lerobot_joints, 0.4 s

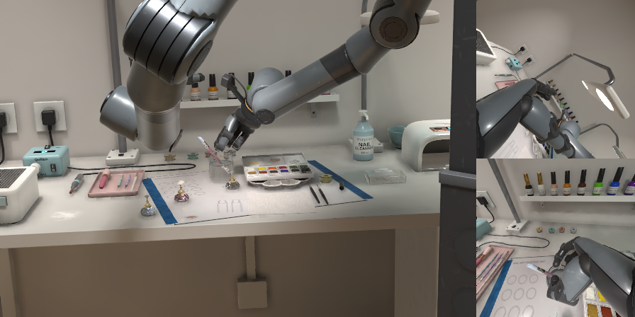R joints 26 10 -24 41 -13 -25 109, 691 -209 75, 38 48 -79, 63 -76 -16, 7, tips 17 29 108, 25 61 109, 6 44 70, -13 41 63. L joints 10 45 -51 89 5 33 127, 512 65 297, -8 -99 8, -99 8 8, 96, tips 17 13 122, 29 -106 124, 6 -107 125, -18 -107 121. Torso joints 841. Camera -550 1017 497, 67 -70 -25, -73 -68 -4
{"right_j1.pos": 26.4, "right_j2.pos": 10.2, "right_j3.pos": -24.4, "right_j4.pos": 40.7, "right_j5.pos": -13.0, "right_j6.pos": -25.1, "right_j7.pos": 108.7, "right_grip.pos": 8, "right_thumb_x.pos": 17.5, "right_thumb_y.pos": 28.7, "right_thumb_z.pos": 107.9, "right_index_x.pos": 25.2, "right_index_y.pos": 61.0, "right_index_z.pos": 109.4, "right_middle_x.pos": 5.6, "right_middle_y.pos": 43.9, "right_middle_z.pos": 69.6, "right_ring_x.pos": -13.2, "right_ring_y.pos": 40.8, "right_ring_z.pos": 62.7, "left_j1.pos": 10.2, "left_j2.pos": 44.8, "left_j3.pos": -51.2, "left_j4.pos": 88.5, "left_j5.pos": 5.3, "left_j6.pos": 32.9, "left_j7.pos": 126.7, "left_grip.pos": 100, "left_thumb_x.pos": 16.8, "left_thumb_y.pos": 12.6, "left_thumb_z.pos": 122.0, "left_index_x.pos": 29.1, "left_index_y.pos": -105.9, "left_index_z.pos": 123.5, "left_middle_x.pos": 5.6, "left_middle_y.pos": -106.9, "left_middle_z.pos": 124.6, "left_ring_x.pos": -18.0, "left_ring_y.pos": -107.0, "left_ring_z.pos": 121.0, "t1.pos": 840.8}

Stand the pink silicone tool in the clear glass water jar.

{"right_j1.pos": 25.6, "right_j2.pos": 10.8, "right_j3.pos": -24.3, "right_j4.pos": 42.4, "right_j5.pos": -11.9, "right_j6.pos": -25.5, "right_j7.pos": 107.8, "right_grip.pos": 15, "right_thumb_x.pos": 17.5, "right_thumb_y.pos": 25.5, "right_thumb_z.pos": 107.9, "right_index_x.pos": 25.7, "right_index_y.pos": 67.1, "right_index_z.pos": 109.4, "right_middle_x.pos": 5.6, "right_middle_y.pos": 43.9, "right_middle_z.pos": 74.6, "right_ring_x.pos": -13.2, "right_ring_y.pos": 40.6, "right_ring_z.pos": 66.2, "left_j1.pos": 10.2, "left_j2.pos": 44.8, "left_j3.pos": -51.2, "left_j4.pos": 88.6, "left_j5.pos": 5.3, "left_j6.pos": 32.9, "left_j7.pos": 126.7, "left_grip.pos": 100, "left_thumb_x.pos": 16.8, "left_thumb_y.pos": 12.6, "left_thumb_z.pos": 122.0, "left_index_x.pos": 29.1, "left_index_y.pos": -105.9, "left_index_z.pos": 123.5, "left_middle_x.pos": 5.6, "left_middle_y.pos": -106.9, "left_middle_z.pos": 124.6, "left_ring_x.pos": -18.0, "left_ring_y.pos": -107.0, "left_ring_z.pos": 121.0, "t1.pos": 840.8}
